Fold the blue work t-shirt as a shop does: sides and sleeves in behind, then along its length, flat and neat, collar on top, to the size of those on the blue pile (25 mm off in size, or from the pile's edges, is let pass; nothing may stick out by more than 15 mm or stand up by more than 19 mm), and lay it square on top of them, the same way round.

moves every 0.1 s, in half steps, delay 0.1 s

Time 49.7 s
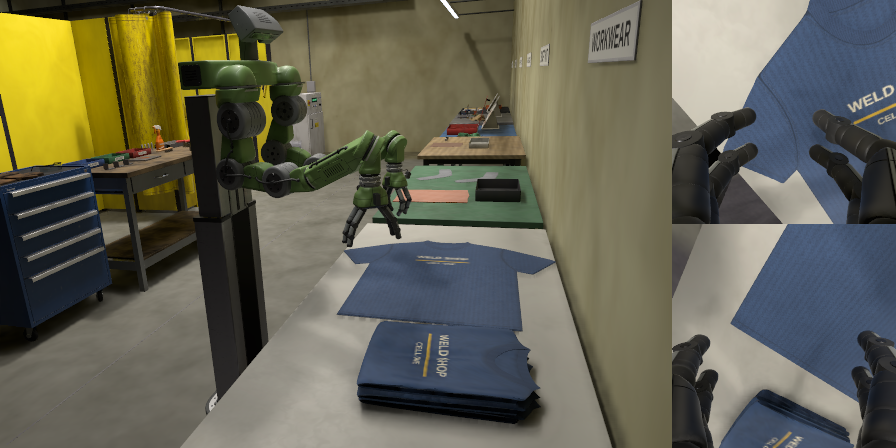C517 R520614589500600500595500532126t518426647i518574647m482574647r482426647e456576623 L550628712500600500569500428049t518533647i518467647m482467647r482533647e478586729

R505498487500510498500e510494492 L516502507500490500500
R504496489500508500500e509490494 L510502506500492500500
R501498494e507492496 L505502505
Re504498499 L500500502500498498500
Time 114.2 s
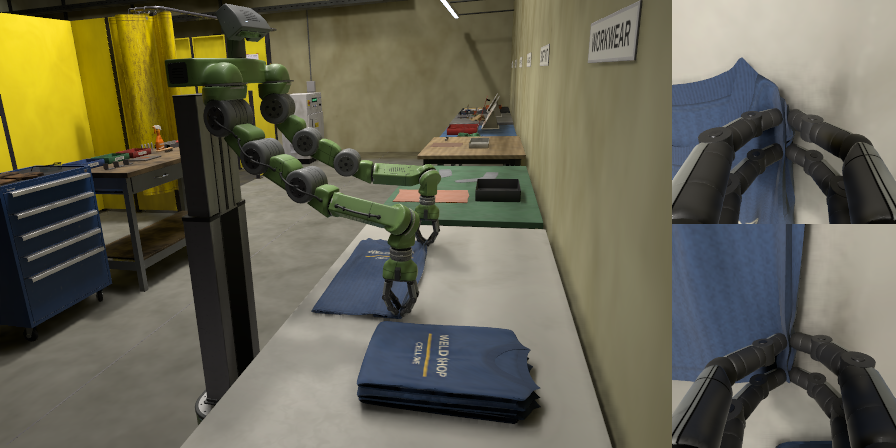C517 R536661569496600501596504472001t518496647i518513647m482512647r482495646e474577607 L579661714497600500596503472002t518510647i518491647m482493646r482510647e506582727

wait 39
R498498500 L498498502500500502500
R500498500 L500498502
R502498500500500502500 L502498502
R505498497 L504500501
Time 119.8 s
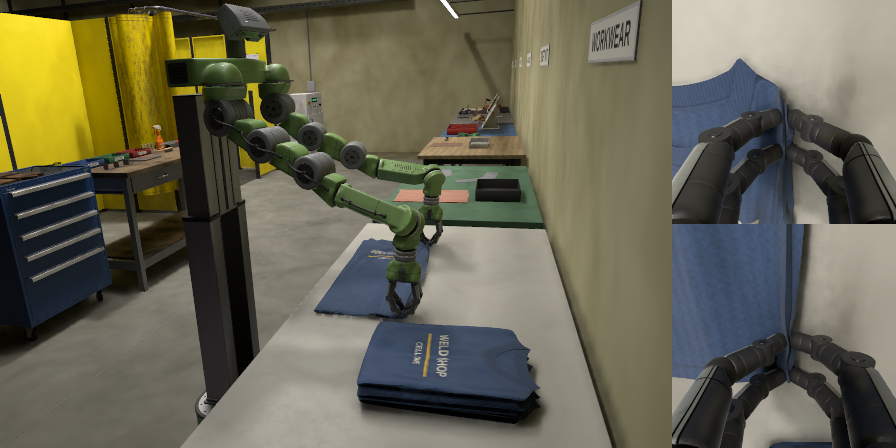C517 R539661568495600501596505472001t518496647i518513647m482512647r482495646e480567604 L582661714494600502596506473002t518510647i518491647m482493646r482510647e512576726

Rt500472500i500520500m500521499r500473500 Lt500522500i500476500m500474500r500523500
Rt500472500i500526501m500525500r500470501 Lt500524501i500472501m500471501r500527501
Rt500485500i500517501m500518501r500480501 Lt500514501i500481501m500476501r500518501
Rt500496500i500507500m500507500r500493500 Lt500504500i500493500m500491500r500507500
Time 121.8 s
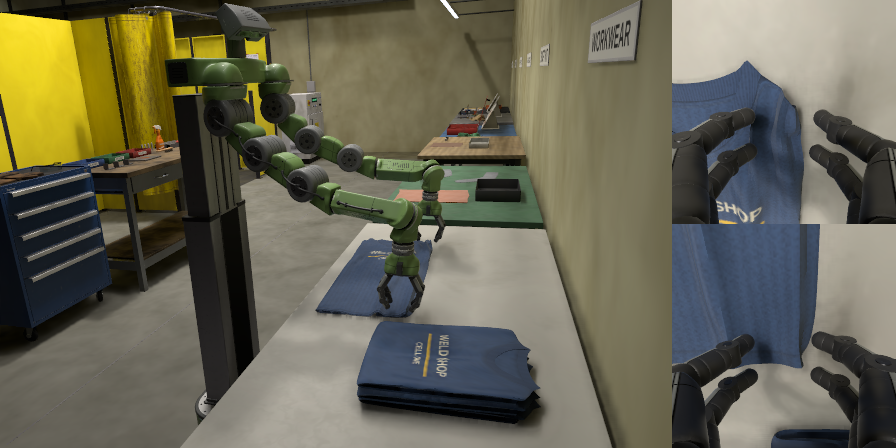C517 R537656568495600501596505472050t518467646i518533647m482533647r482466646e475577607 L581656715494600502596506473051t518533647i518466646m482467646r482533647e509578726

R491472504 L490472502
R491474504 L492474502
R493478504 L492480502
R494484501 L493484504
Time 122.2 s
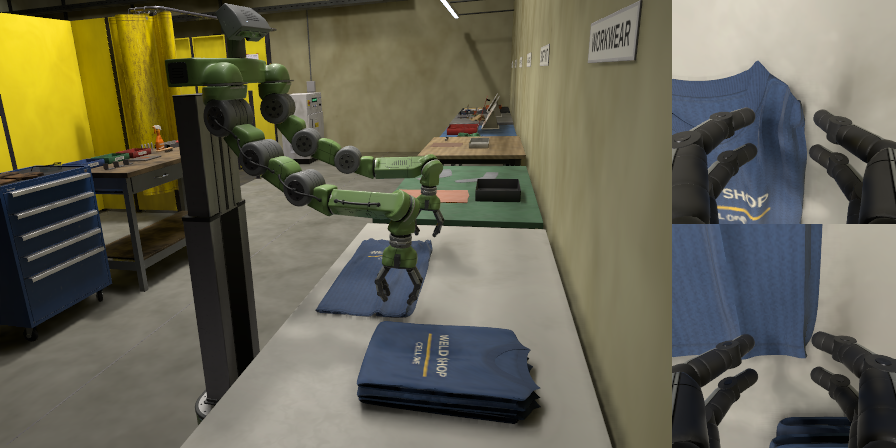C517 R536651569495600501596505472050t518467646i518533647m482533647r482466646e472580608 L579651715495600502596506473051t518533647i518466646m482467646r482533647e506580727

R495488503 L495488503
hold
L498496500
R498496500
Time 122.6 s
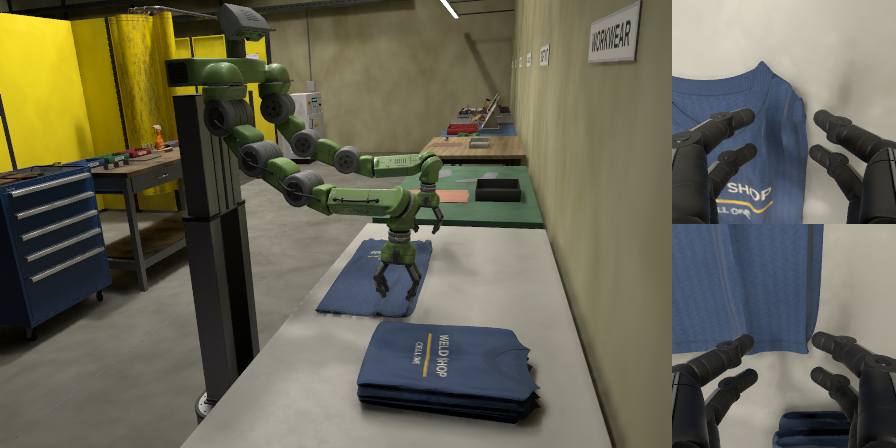C517 R535648569495600501596505472050t518467646i518533647m482533647r482466646e472581608 L579649715494600502596506473051t518533647i518466646m482467646r482533647e506580727

hold
hold
R497498505t500495500i500506499m500505499r500495500 L496498499t500505500i500495500m500495500r500506500
R497498507t500489500i500511499m500511499r500490500 L493498495t500511500i500489500m500489500r500511500
R499498513500500498500t500484500i500516500m500516500r500485500 L490498490t500516500i500484500m500484500r500516500
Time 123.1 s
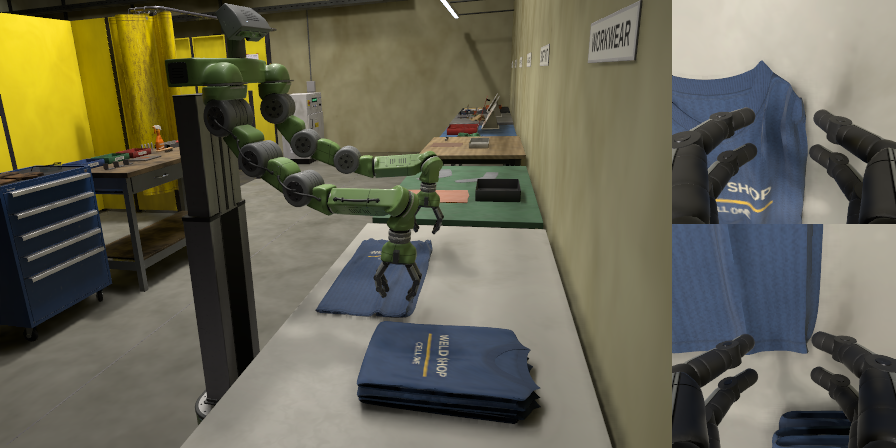C517 R535648569495600501596505472052t518466646i518534647m482534647r482466646e472580608 L579648715494600502596506473052t518534647i518466646m482466646r482534647e506580727

R500496516t500483500i500518500m500518500r500482500 L487498487500500498500t500517500i500482500m500482500r500518500
R499498523500500498500t500487500i500514500m500514500r500486500 L486498481t500513500m500486500r500514500
R498498527499500496500 L482500475498500498500t500507500i500492500
R499500531 L481498471
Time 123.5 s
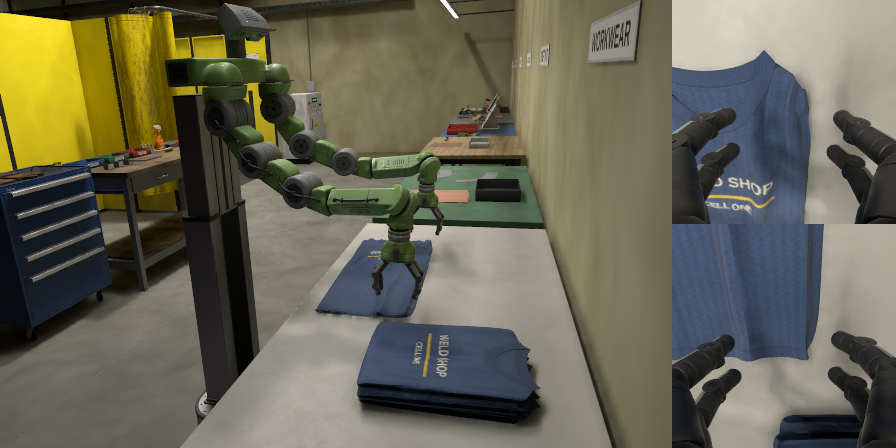C517 R536648572496600501596504472090t518447647i518552647m482552647r482448647e471582610 L577649712495600502596505473090t518553647i518447647m482447647r482553647e504582726

R499500533500500498500 L479500468500500498500
R502500536499500496500 L478500464
R500502539 L476502464500502498500
R500502539499500496500 L476500464
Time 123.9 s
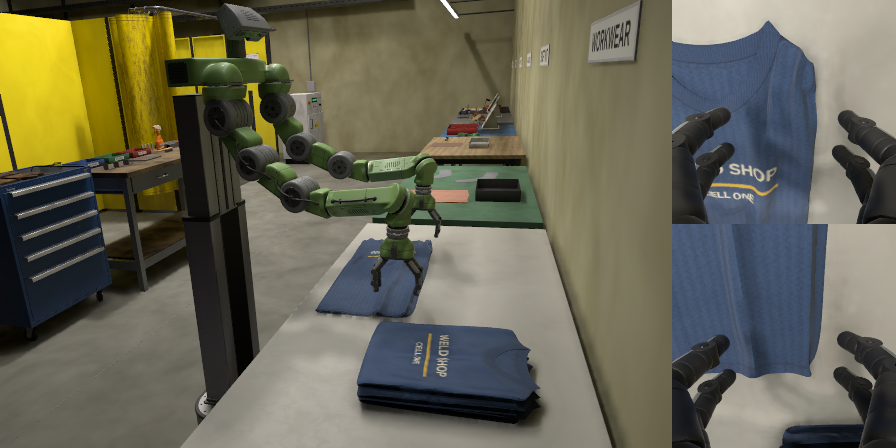C517 R536648579498600500596502472096t518444647i518556647m482556646r482444646e468587615 L573649705496600501596504472095t518556647i518444647m482444647r482556647e500584723

R500502539 L474502465498500498500
R500502537500500498500 L478502464
R502504536500500498500 L478504466500500498500
R502506536500500498500 L478504466500500498500
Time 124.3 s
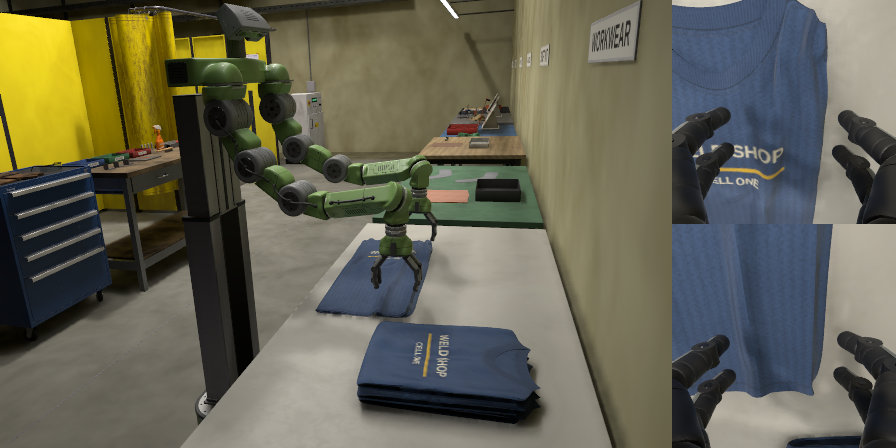C517 R537649587500600500596500472096t518444647i518556647m482556646r482444646e466590619 L568649697498600500596502472095t518556647i518444647m482444647r482556647e496587720

R500506537500500498500 L479506468
R499508533 L481508469
R498512529500500498500 L482510475
R500518527 L483516477
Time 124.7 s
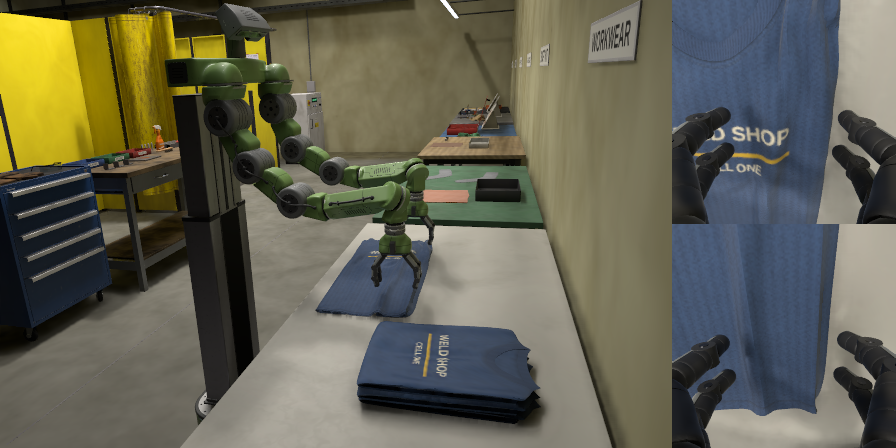C517 R537651594502600499596498472096t518444647i518556647m482556646r482444646e464593623 L564651690498600500596502472095t518556647i518444647m482444647r482556647e493589718

R501524522 L486522481
R500528520 L488526482
R500526518502500498500 L491526486
R499520513 L492520490
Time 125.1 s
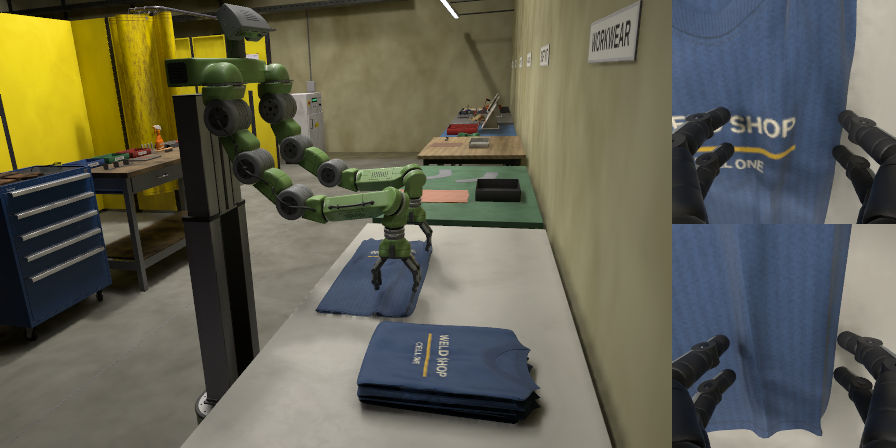C517 R538656599502600499596498472096t518444647i518556647m482556646r482444646e464595625 L562656685498600501596502472095t518556647i518444647m482444647r482556647e492590716

R498516511 L492516493
R497510507 L495510495
R497506505 L495506497
hold
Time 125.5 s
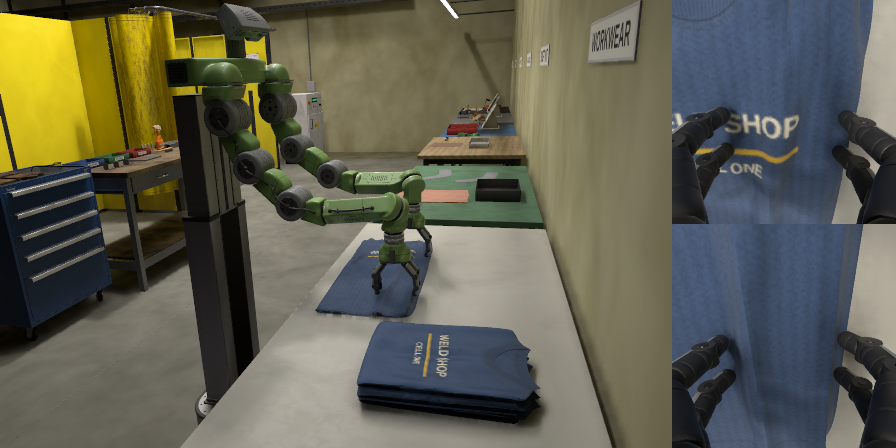C517 R538660601503600500596497472096t518444647i518556647m482556646r482444646e463596626 L561660683498600500596502472095t518556647i518444647m482444647r482556647e491591715

R498500502
hold
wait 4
R500498500
hold
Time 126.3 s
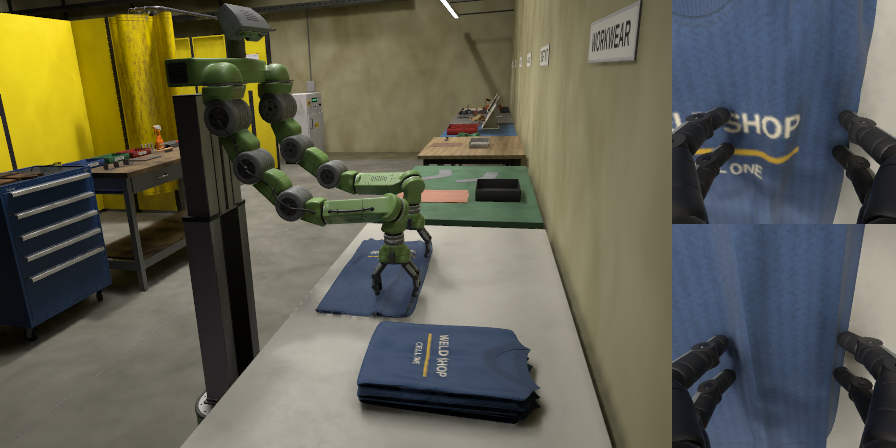C517 R538661601503600500596497472096t518444647i518556647m482556646r482444646e463596626 L561660683498600500596502472095t518556647i518444647m482444647r482556647e491591715

hold
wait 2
L498502502
R498500500 L498504502
L498504500
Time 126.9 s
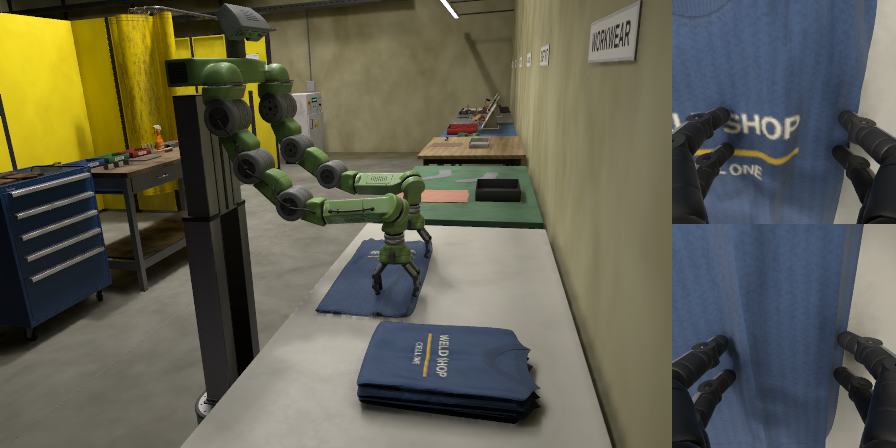C517 R538661601503600500596497472096t518444647i518556647m482556646r482444646e463596626 L561660683498600500596502472095t518556647i518444647m482444647r482556647e491591715

R498500500 L498504500
L496506501
L497506503
R498500500 L498506502
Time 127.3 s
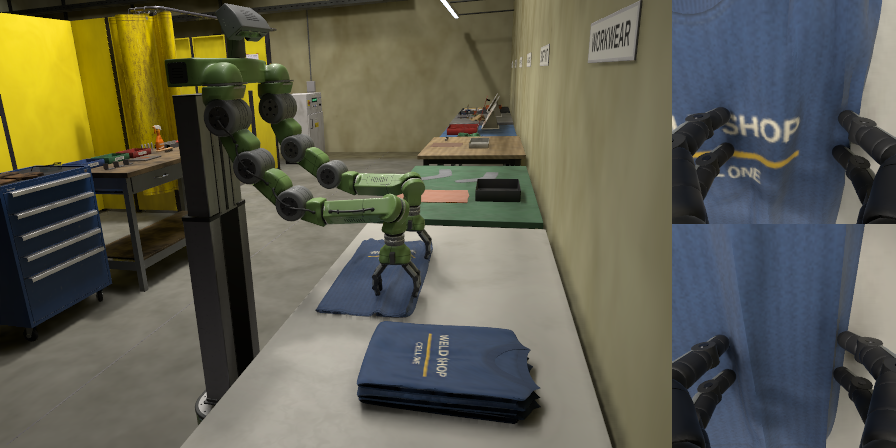C517 R538661601503600500596497472096t518444647i518556647m482556646r482444646e463596626 L560662683498600500596502472095t518556647i518444647m482444647r482556647e491591715

hold
L496504501
hold
R498500502
L497504503
hold
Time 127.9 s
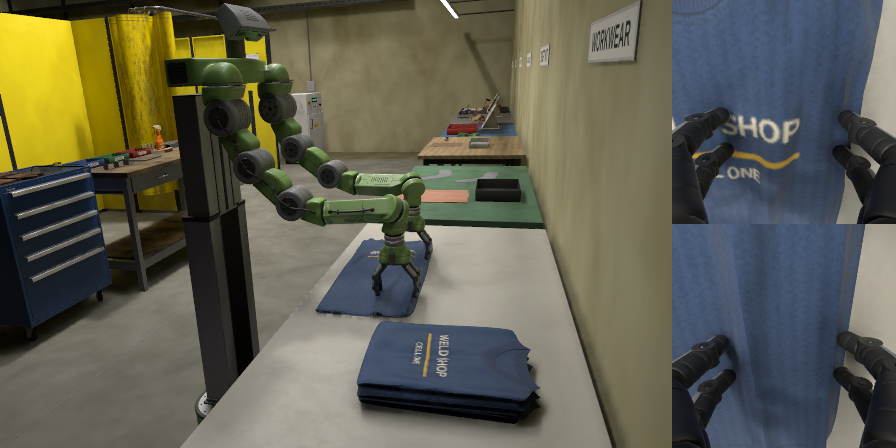C517 R538661601503600500596497472096t518444647i518556647m482556646r482444646e463596626 L561662683498600500596502472096t518556647i518444647m482444646r482556647e492591715

hold
R498500500 L497506503m500501501
hold
L497504503i500501500
Lm500501500r500499499
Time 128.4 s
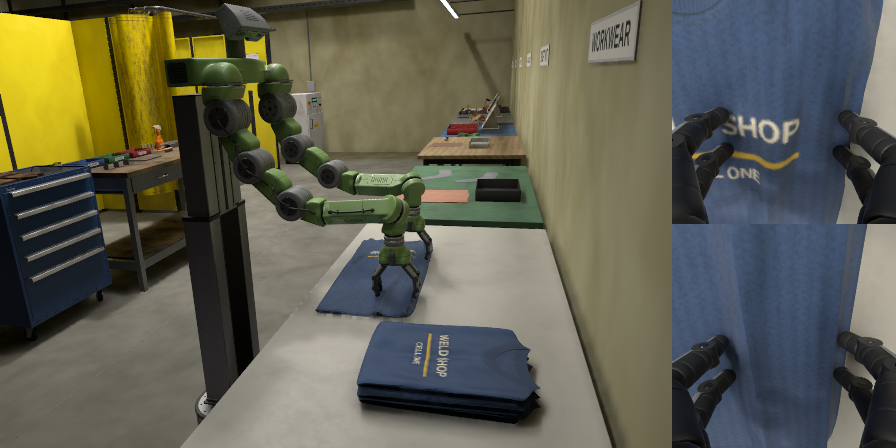C517 R538662601503600500596497472096t518444647i518556647m482556646r482444646e463596626 L561662683498600500596502472096t518556647i518444647m482444647r482556647e492591715

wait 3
Lm500501500r500500501
L496506501
R498500502 Lr500500501
R498502502
L497506503
hold
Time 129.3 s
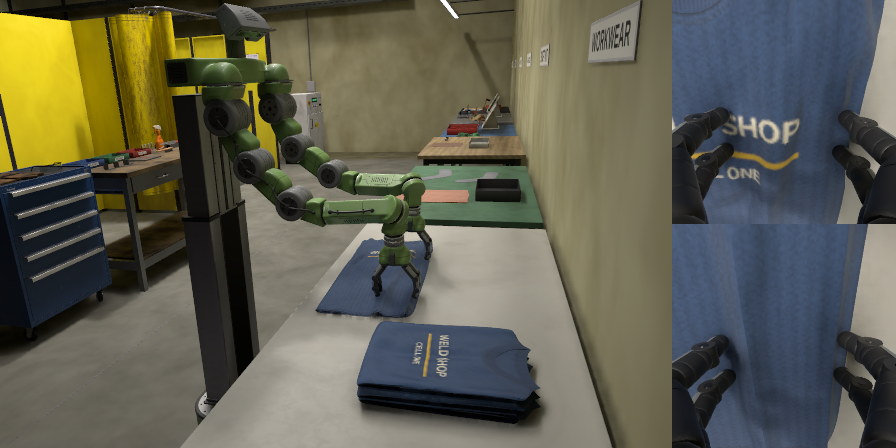C517 R538662601503600500596497472096t518444647i518556647m482556646r482444646e463596626 L561662683498600500596502472096t518556647i518444646m482444646r482556647e492591715

R498500500
hold
R498502500
hold
Li500502501m500502501
hold
Rt501500500
Ri500501500r500499501 L496508501t500503500i500499501m500499501r500503500
R502500500t501493499i500506500m500506500r500492500 L498508500t500509500i500493501m500493501r500509500
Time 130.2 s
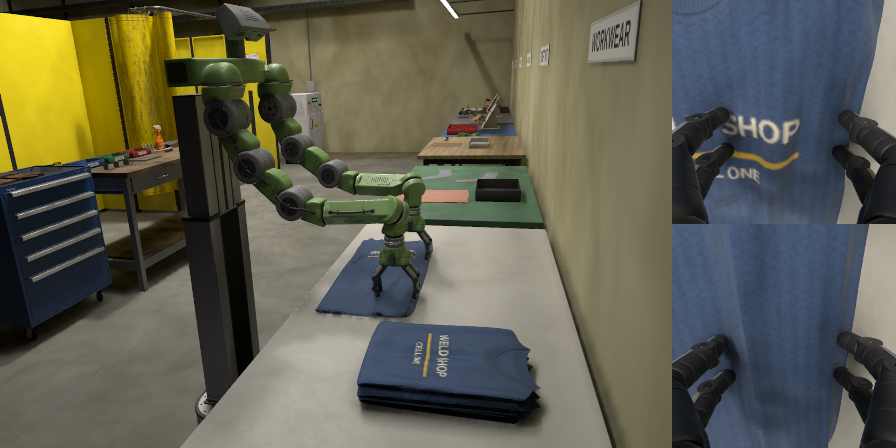C517 R538662601503600500596497472096t518444647i518556647m482556646r482444646e463595626 L561662683498600500596502472096t518556647i518444647m482444647r482556647e492591715

R504500499t500490499i500508500m500508500r500489500 L500506500t500510499i500492500m500492500r500510499
R504502499t500492500r500490500 L500508502i500492500m500492500r500509499
R504502501t500497501r500493500 L502506502t500501500i500495500
R504500501t500501501m500501500 L502506502m500496499r500499500
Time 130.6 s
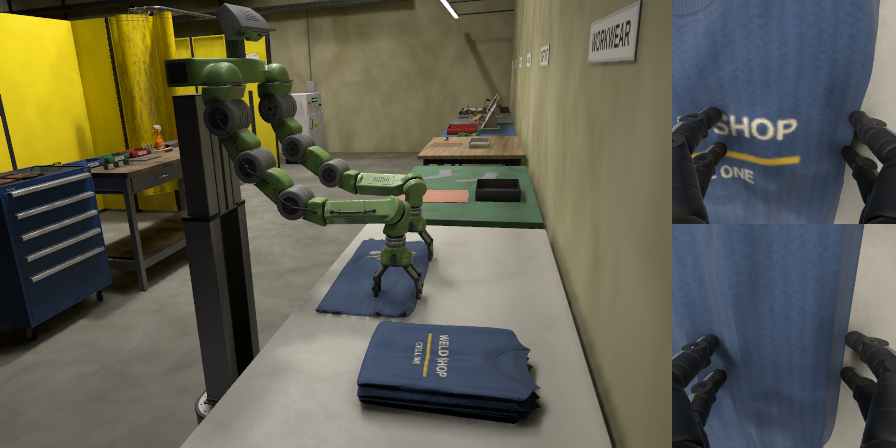C517 R539662601503600500596497472112t519435646i518563647m482563646r482434647e464595626 L562662683497600501596503472114t518566646i518436647m482436647r482566646e493590714

R502500500r500499500 L500506500i500498500
R500502500r500501500 Lt500499500m500500499
Rt499502500r500502500 L497506503t500499500i500499500m500500501r500498501
Rr500503500 Lt500495501i500506502m500507502r500492502
R500502500t500504501i500496501m500495501r500504502 Lt500491501i500513502m500514503r500487502
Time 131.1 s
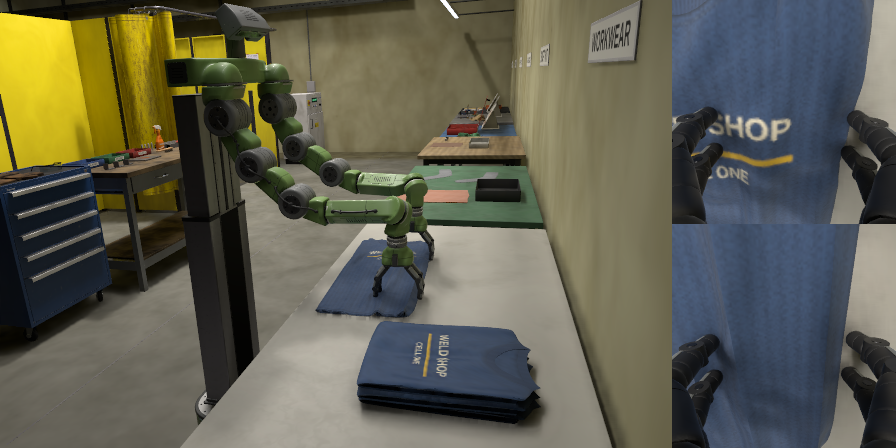C517 R540662601502600500596498472112t519435647i518563647m482563646r482432646e465594626 L562662683498600501596502472114t518564647i518433647m482433646r482564646e494589714

Rt500507502i500490502m500489502r500510503 Lt500487501i500520503m500521503r500481502
Ri500489502m500489502r500511503 Lt500490501i500518503m500518503
Rt500506501i500493501m500493501 Lt500496500i500511501m500512501r500494500
Rt500503500i500498500m500498500r500506501 Li500505500m500505500r500501499
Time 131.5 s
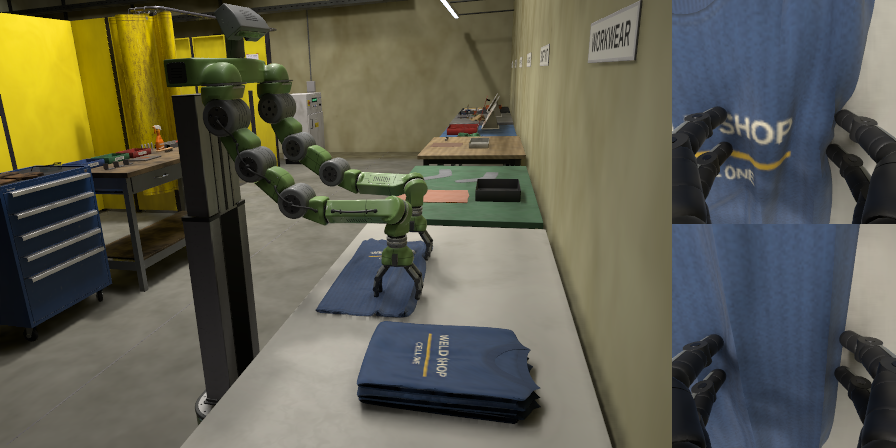C517 R540662601502600500596498472101t518439648i518556648m482555648r482436647e466594625 L562662683497600501596503472093t518552648i518443648m482444648r482548649e494589714

Ri500502499m500502499r500503500 Lt500502499i500502499m500502499r500505499
Ri500502499m500502499 Lt500500499i500503499m500503499r500503499
R500504502t500502499i500500499m500500499r500505500 Lt500498499i500505500m500505500r500500499
Rt500503500 Li500506500m500506500r500498499
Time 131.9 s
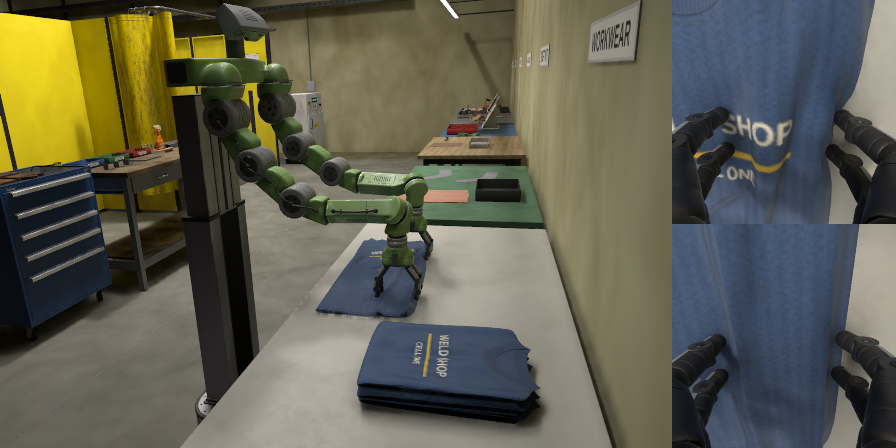C517 R540662600502600500596498472098t518441647i518555648m482554648r482436647e466593625 L562662683497600501596503472093t518552647i518443647m482444647r482550648e494589714

Rt500503500 Lr500499499
Li500504500m500505500
R500502500 Lm500504500r500501500
Ri500501500m500501500r500503501 Lm500503500r500501500
R500500500 L500504500
Li500503501r500501500
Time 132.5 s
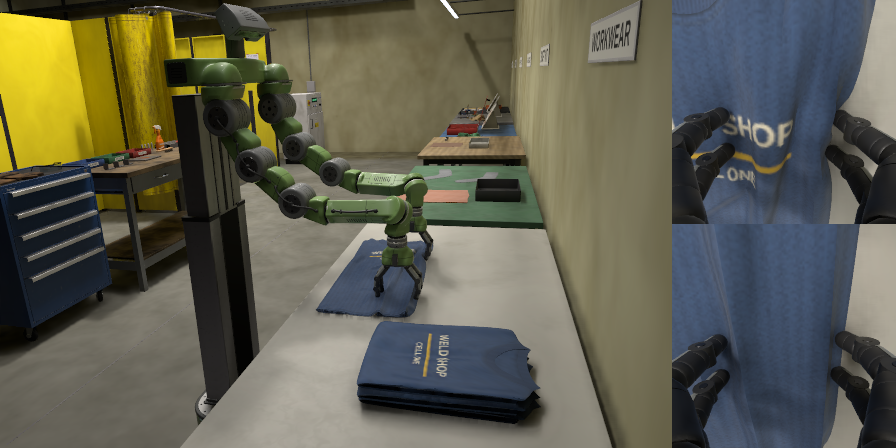C517 R540662601502600500596498472096t518442647i518554647m482553647r482438647e466594625 L562662683497600501596503472090t518550647i518444646m482445646r482549647e494589714

Rt500501500 Lm500503501
Lr500501500
Rr500502500 Lt500501500
Rm500501500 L498502502
R500498500 Lr500501500
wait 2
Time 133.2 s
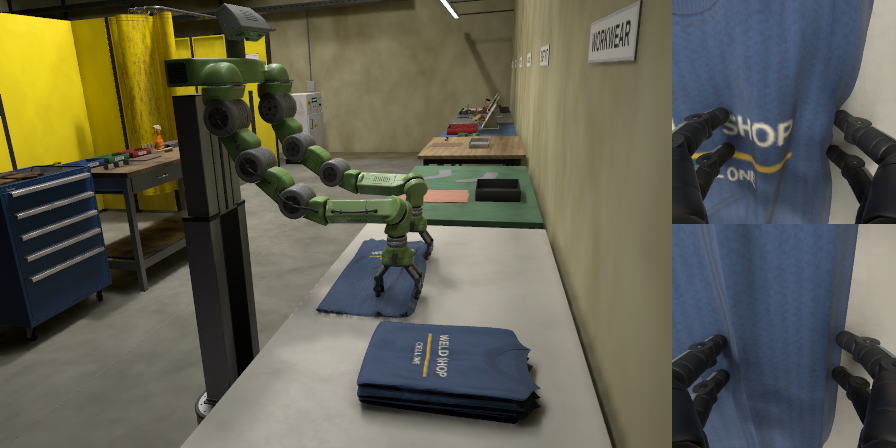C517 R540662600502600500596498472096t518442647i518554647m482554647r482439646e465594626 L562662683497600501596503472091t518550647i518444646m482445646r482550647e494589714

R498498502 L498502502
R498498502
hold
L498502500i500502500
R498498500 L498500500
R498496500
hold
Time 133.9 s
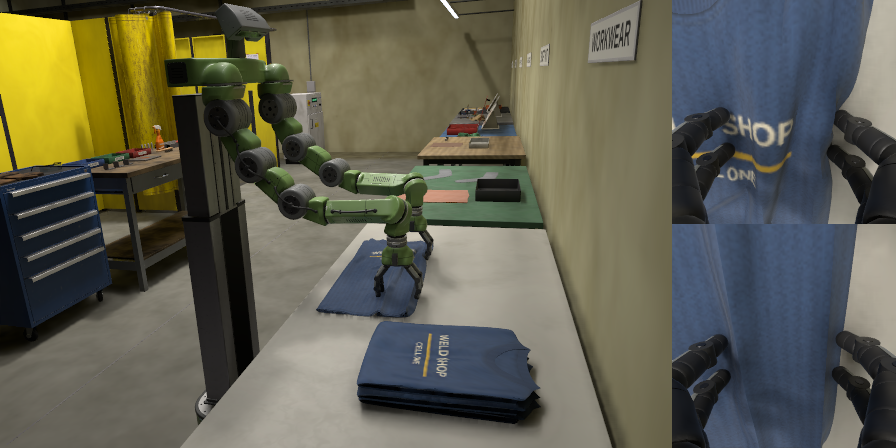C517 R540662601503600500596497472096t518443647i518554647m482554647r482439646e465594626 L562662683498600500596502472090t518550647i518444646m482445647r482550647e494589714

L498500502
hold
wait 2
R498486502 L498488500
R498474502 L498476500
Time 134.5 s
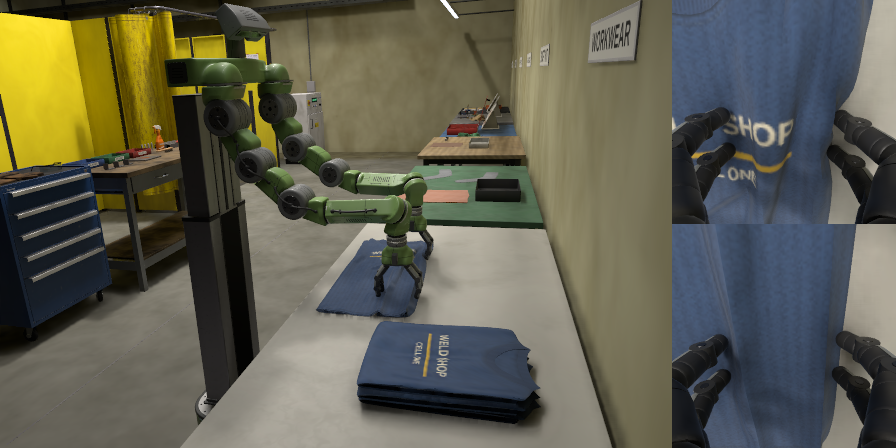C517 R540662600503600500596497472096t518443647i518554647m482554647r482439647e465594626 L562662683498600500596502472090t518550647i518444646m482445647r482550647e493590714

R498468502t500497500i500505499m500505499r500501500 L498470502
R498468500t500493500i500509499m500509499r500497500 L498468502
R498470500t500494500 L498468500t500507500i500497500m500495500r500507500
R498470500m500505500 L498470500t500513500i500491500m500489500r500513500
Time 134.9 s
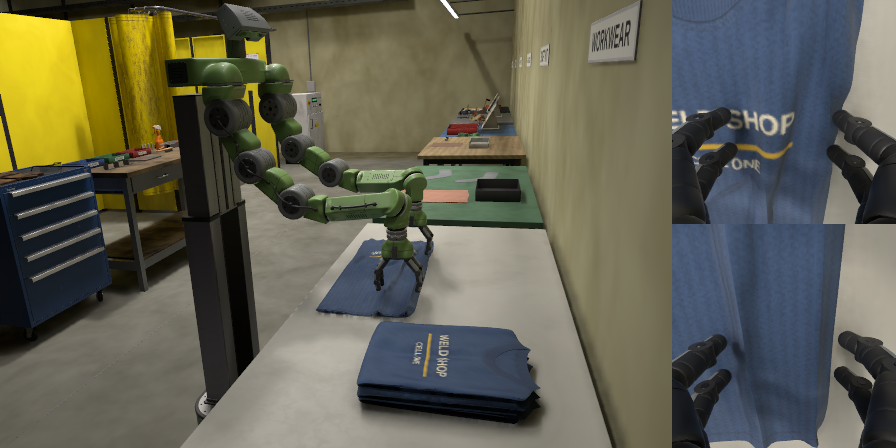C517 R540656601503600500596497472102t518440647i518558647m482558647r482439647e465594626 L562657683498600500596502472089t518550647i518445646m482447647r482550647e493589715

R498480502i500502500 L496482501
hold
hold
hold
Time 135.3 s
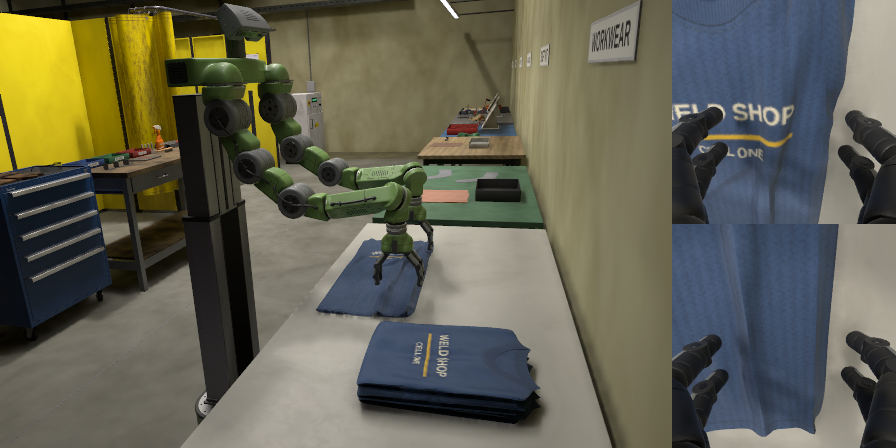C517 R540652601503600500596497472111t518437647i518563646m482563647r482437647e465593626 L562653683498600500596502472109t518563647i518437647m482437647r482562647e492589715

B499498503
B497491512
B494482526
B491473539
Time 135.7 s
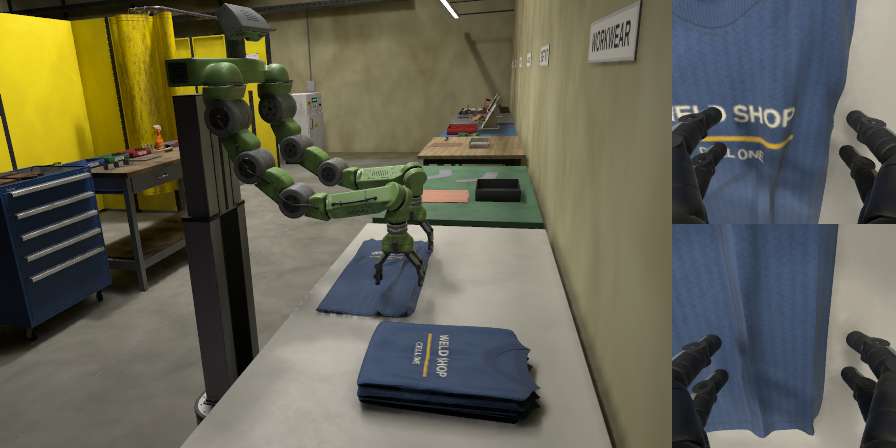C517 R541652602503600500596497473111t518437647i518564646m482563647r482437647e465593625 L562653684498600500596502473110t518563647i518437647m482437647r482563647e491589715

B489465549
B487458559
B485452567
B484448573
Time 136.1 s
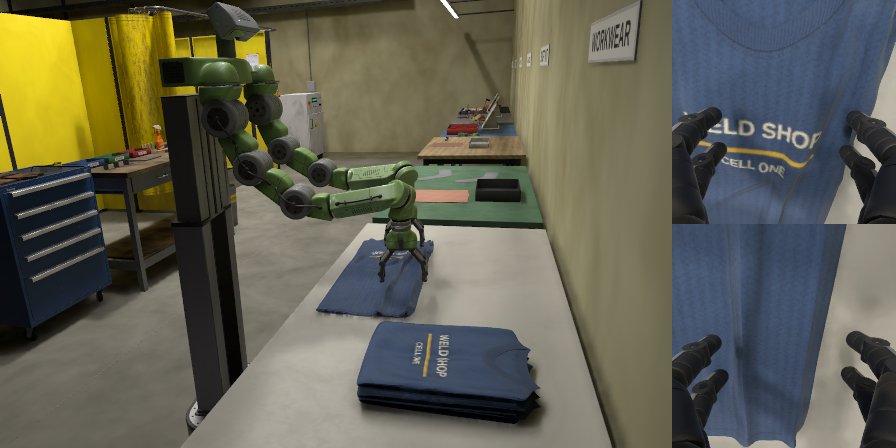C517 R544652608503600500599497487111t518437647i518564646m482563647r482437647e466594621 L554653693498600500599502487110t518563647i518437647m482437647r482563647e480589713

B484445577
B484444579
B484445578
B485447575
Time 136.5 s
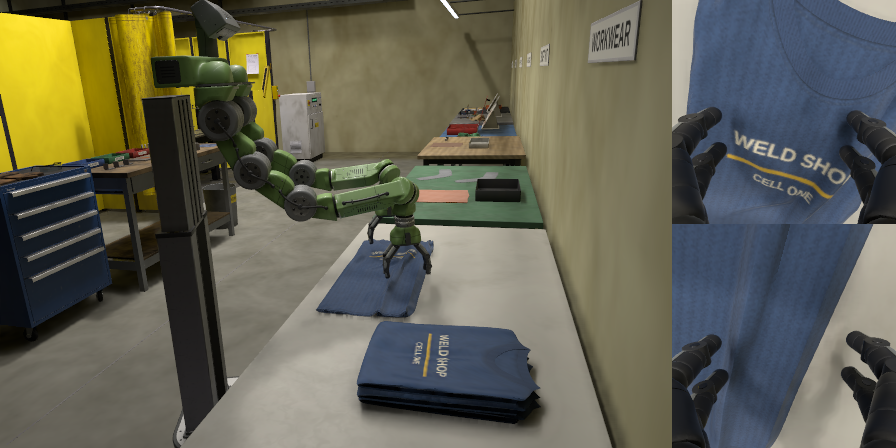C517 R548652620503600501600497509111t518437647i518564646m482563647r482437647e469593615 L539653704498600499600502509110t518563647i518437647m482437647r482563647e463589708

B486450570
B486455563
B488462554
B490470543
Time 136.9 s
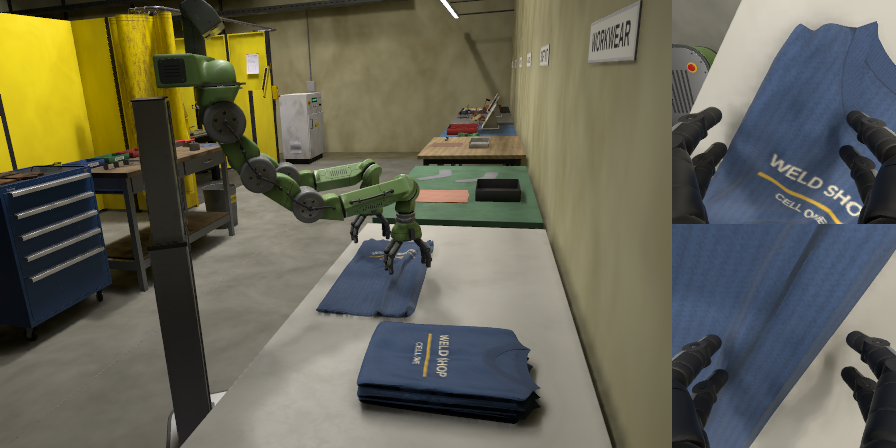C517 R550652630503600501596497529111t518437647i518564646m482563647r482437647e474593610 L524653711498600499596502530110t518563647i518437647m482437647r482563647e448589700

B493478532
B495487519
hold
hold
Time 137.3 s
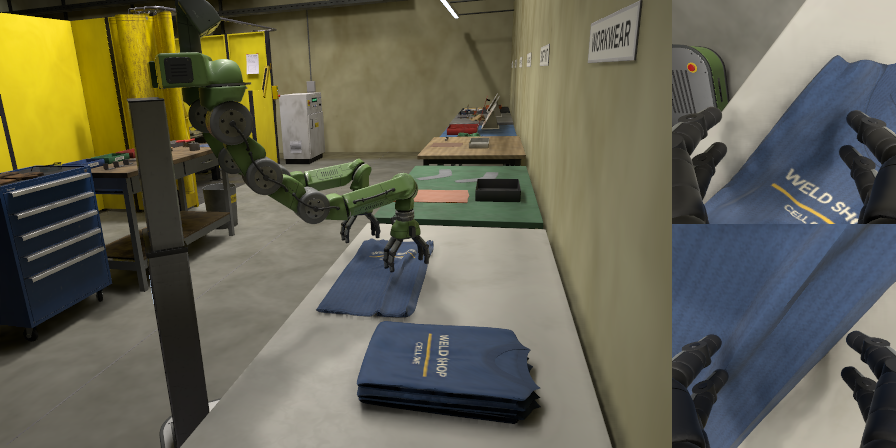C517 R550652636502600502592497539111t518437647i518564646m482563647r482437647e476593608 L516653713499600499592502539110t518563647i518437647m482437647r482563647e441589695

hold
hold
hold
hold
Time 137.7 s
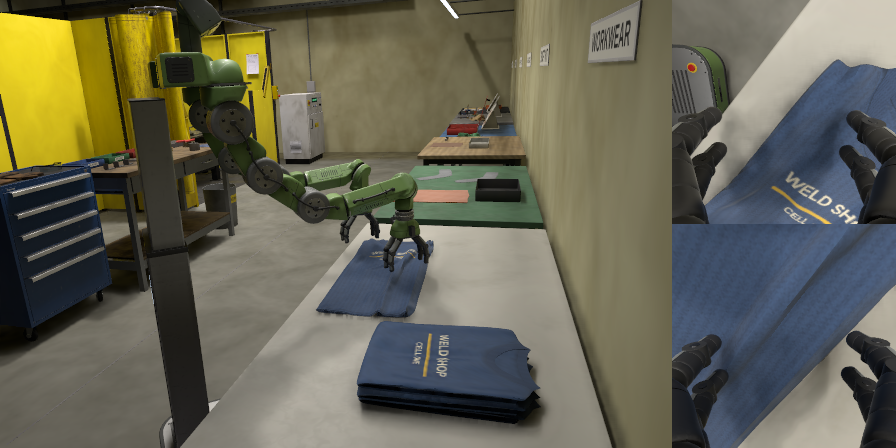C517 R550652637503600501592497539111t518437647i518564646m482563647r482437647e476593608 L515653714499600499592502539110t518563647i518437647m482437647r482563647e441589695

R498496498500498500500t500505500i500496500m500496500r500504500 L497496497t500494500i500504500m500503500r500497500
R498494500500494500500t500510500i500490500m500490500r500509500 L498496498500498500500t500489500i500510500m500508500r500491500
R498490500500488500500t500512500i500488500m500488500r500512500 L498492498t500487500i500512500m500511500r500489500
R498488500500482500500i500488500m500488500r500512500 L497490497500496500500i500512500m500511500r500489500
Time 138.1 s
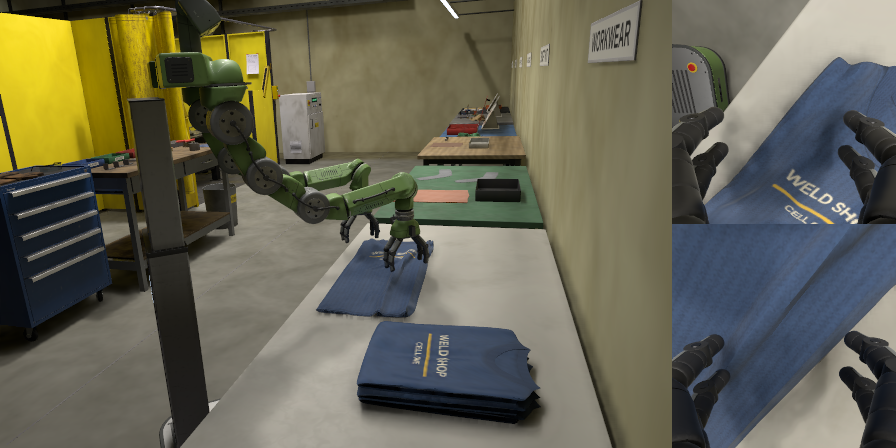C517 R550652636502600502591497541103t518441647i518560647m482560647r482440647e476593608 L515652713498600499592502539102t518558647i518440647m482439647r482560647e441589694

R498486500500476500500t500505500i500488500m500488500r500512500 L497488495500494500500i500512500m500511500r500489500
R498486500498470498500t500503500i500488500m500488500r500512500 L496488493500494500500t500497500i500512500m500511500r500489500
R500486500498464498500t500505500i500488500m500488500r500512500 L496486493500492500500t500496500i500512500m500511500r500489500
R500488500500462500500t500507500i500488500m500488500r500512500 L496488491500492500500t500494500i500512500m500511500r500488500
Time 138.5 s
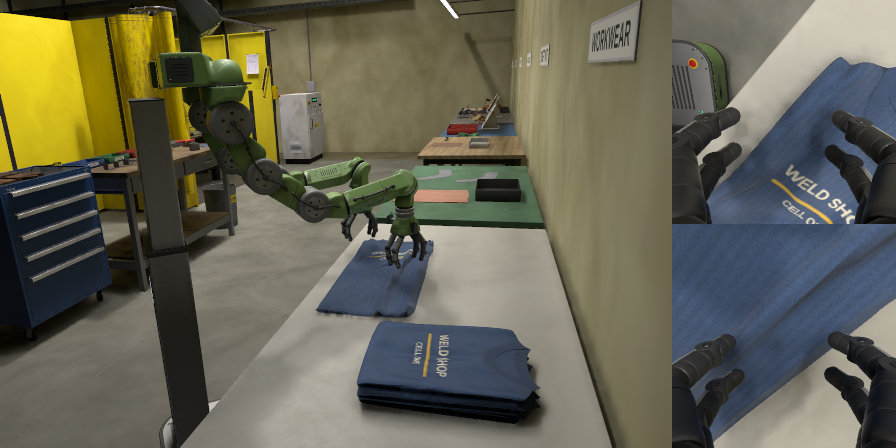C517 R550650637503600502583497555079t518450647i518545646m482545647r482455647e476593608 L515651712498600499590502543078t518549647i518455646m482453647r482546647e441589694

R500490500500462500500t500509500i500488500m500488500r500512500 L496492491500492500500t500492500i500511500m500512500r500488500
R500492500498462500500t500509500i500495500m500495500r500505500 L495496489500492500500t500492500i500505500m500511500r500494500
R498494502498460498500t500510500i500495500m500495500r500505500 L495496487500490500500t500491500i500505500m500505500r500495500
R498496502500460498500t500504500i500499500m500499500r500501500 L497496484500490500500t500493500i500501500r500499500
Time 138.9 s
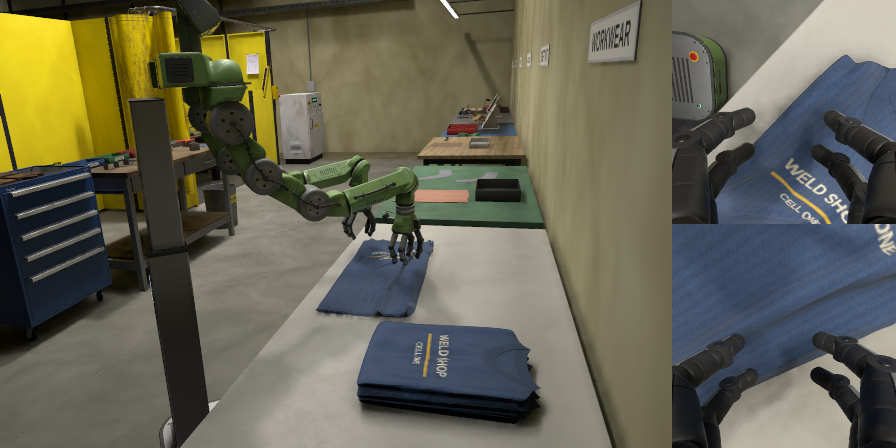C517 R551648637502600501564498576057t518459647i518532647m482532647r482468647e477591609 L515649710499600499588502548057t518541647i518467647m482466647r482534647e440589693

R498498502500462500500t500506499i500488498m500488498r500512498 L497498484500492500500t500494499i500512498m500510498r500488498
R500498500498462500500t500502500i500499500m500499500r500501500 L495498485500492500500t500498500i500501500m500502500r500497500
R502498502498462500500t500503499i500497499m500497499r500503499 L494498483500492500500t500498500i500501500m500502500
R500498502500462500500t500503500i500504501m500504501r500496501 L496498480500492500500t500490498i500510497m500511497r500490497
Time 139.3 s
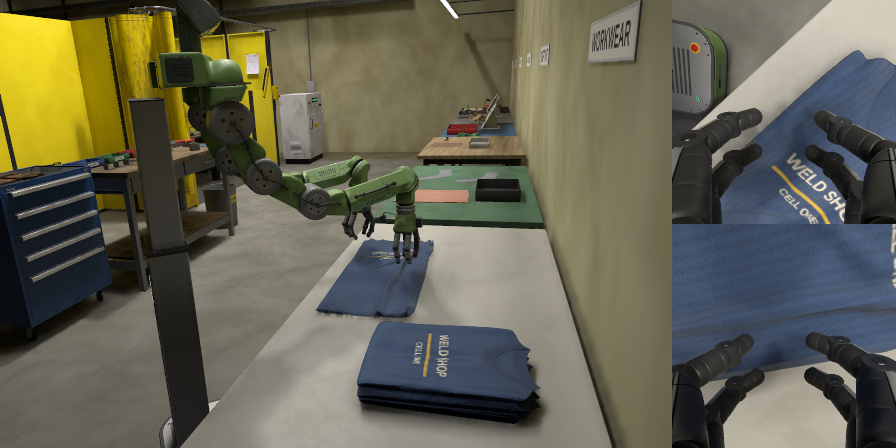C517 R551648637502600501540498592044t518467646i518526646m482526646r482474646e477591609 L514649707498600499584502554043t518533646i518474646m482473646r482527646e440590692

R500498502500462498500t500503500 L496500480500492498500t500498500i500498500m500498500r500502500
R500498500500460498500 L496498480500492498500t500499500
R500498502500460500500 L493498479500492500500
R500498502498462500500 L493498479500490500500i500496501
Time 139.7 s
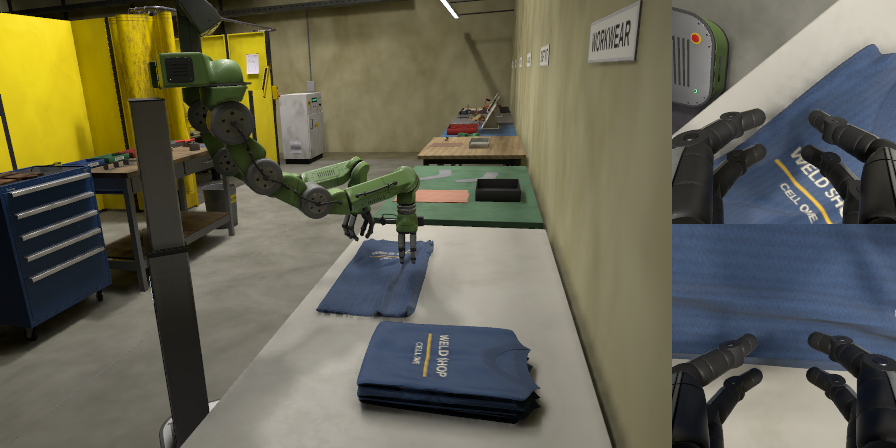C517 R552648637502600501512498599044t518470646i518529647m482529647r482471647e478590609 L514649703499600499581501559039t518529646i518474646m482474646r482527646e438591690

R502498502498462498500 L495500477500490500500
R502498502500462498500 L495500477500492500500
R500498502500462500500 L495498477500492500500
R500498502500462500500 L494498475500492500500
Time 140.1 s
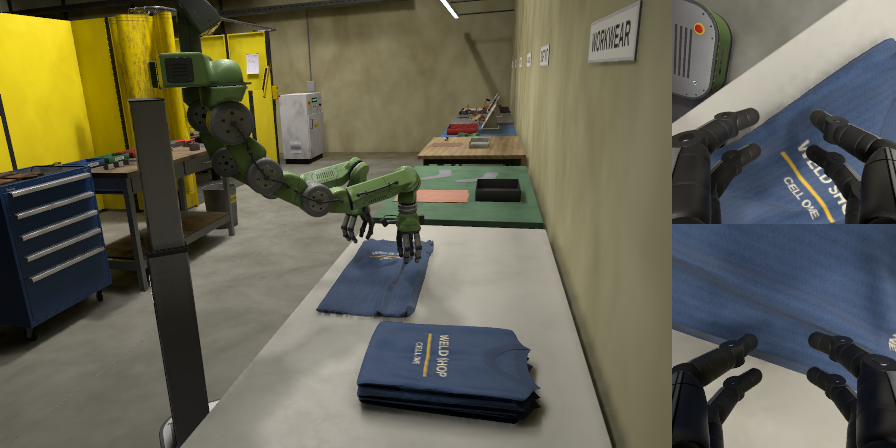C517 R553648638502600501484499599044t518470646i518530647m482529647r482470647e479589610 L513649698499600499577501564044t518530646i518470646m482470647r482530646e437592688

R501498504500460500500 L494498475500492500500
R501498504500460500500 L492500475500492500500
R501498504498462498500 L492500475500492500500
R502496502498462498500 L494498475500492500500
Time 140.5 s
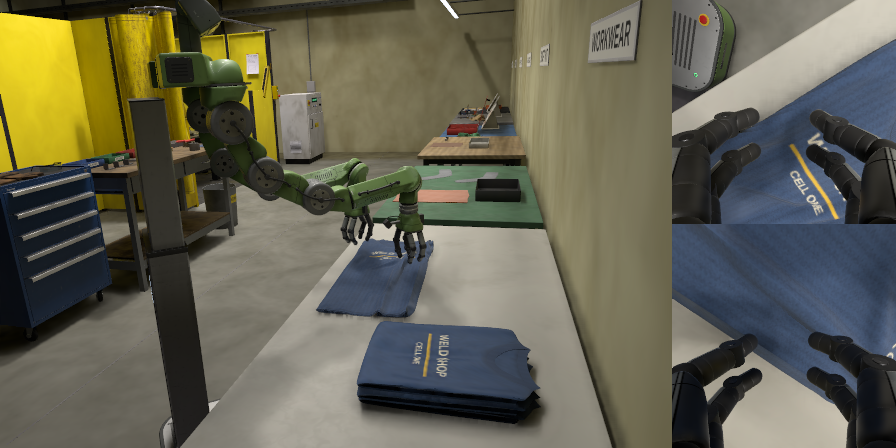C517 R553648639501600501456499590044t518470646i518530647m482529647r482470647e480587610 L512649693499600499573501569044t518530646i518470647m482470647r482530646e436593686

R502498502500462500500 L494498475500490500500
R503498503500462500500 L494498473500490500500
R500498502500460500500 L494500471500492500500
R500498502500460498500 L494498473500492500500
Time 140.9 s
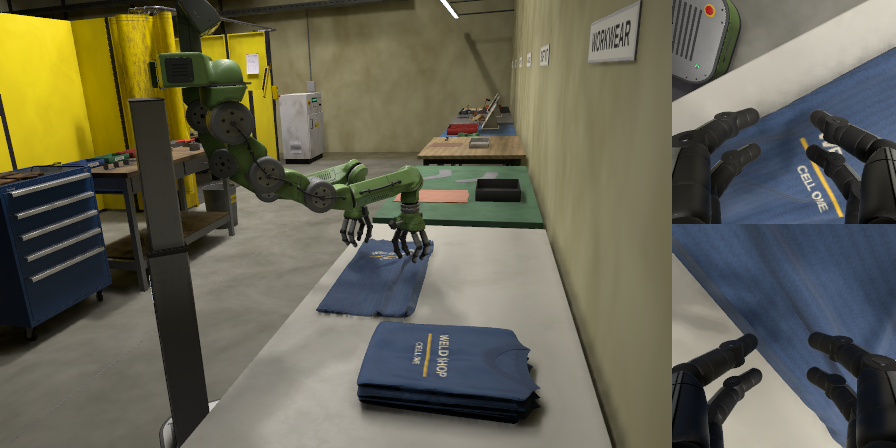C517 R554648639501600501433500574044t518470646i518530647m482529647r482470647e481586611 L512649688499600500568501573044t518530646i518470647m482470647r482530646e435594683

R500498502500462498500 L492498475500492500500
R501498504500462500500 L494498475500492498500
R501496504500462500500 L494500475500492498500
R503498503498462500500 L494500475500492500500
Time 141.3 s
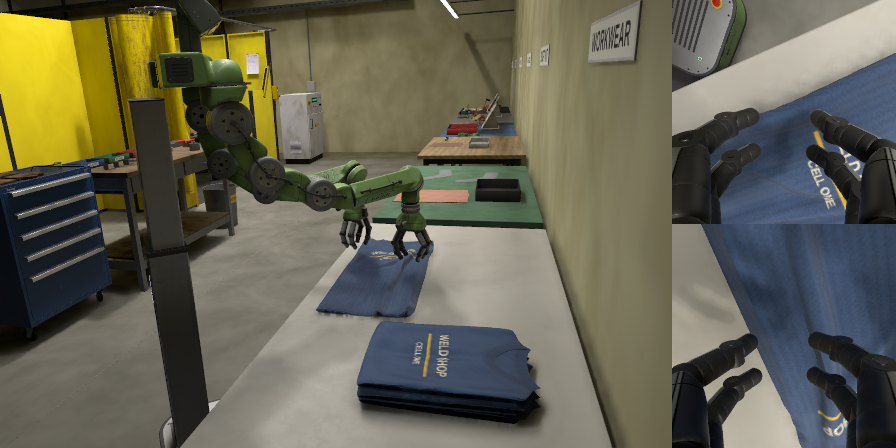C517 R555648640501600501414500552044t518470646i518530647m482529647r482470647e482585611 L511649682500600500563500577044t518530646i518470647m482470647r482530646e434595681

R503498503498462498500 L494498473500492500500
R502498502500460498500 L494498475500490500500
R500498502500460500500 L492500475500490500500
R500496502500462500500 L492498475500492500500
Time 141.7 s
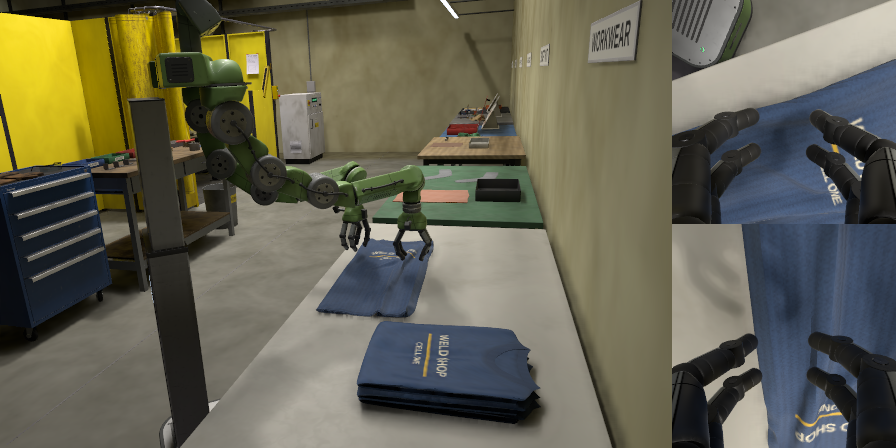C517 R556648640501600501403501525044t518470646i518530647m482529647r482470647e483583612 L510649676500600500558500581044t518530646i518470647m482470647r482530646e433595679

R500498502500462500500 L493498477500492500500
R500498502500462500500 L495498477500492500500
R501498504500462500500 L495500477500492500500
R501496504500462498500 L495498479500492500500
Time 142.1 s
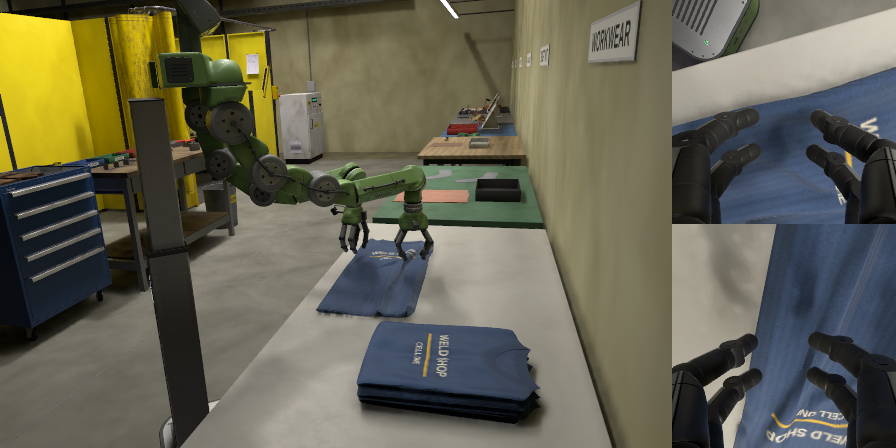C517 R557648641500600501400500497044t518470646i518530647m482529647r482470647e484582612 L509649671500600500553500585044t518530646i518470647m482470647r482530646e433596677

R500498502500460498500 L495498479500492500500
R498498502500460500500 L496498480500492498500
R500498502500462500500 L494498481500490498500
R500498502500462500500 L494498483498490500500
